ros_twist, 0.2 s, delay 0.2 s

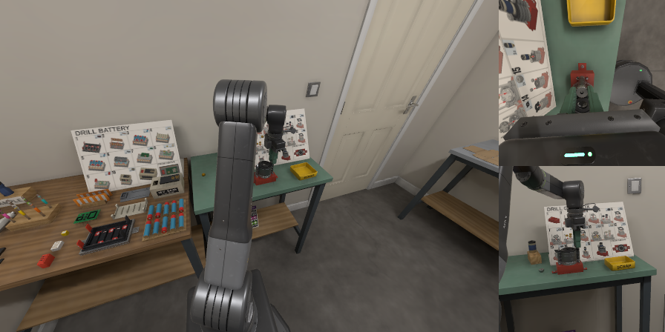R 540 -306 967, 0 0 -100, -99 -14 0, 21. Base. Camera -84 -23 1427, 78 -21 -59, -26 -97 0

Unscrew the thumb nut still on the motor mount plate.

twist: {linear: {x: 0.001, y: 0.001, z: 0.002}, angular: {x: -0.01, y: 0.01, z: 2.14}}
gripper: {position: 0.000}
cmd_vel: {linear: {x: 0.000, y: 0.000}, angular: {z: 0.00}}
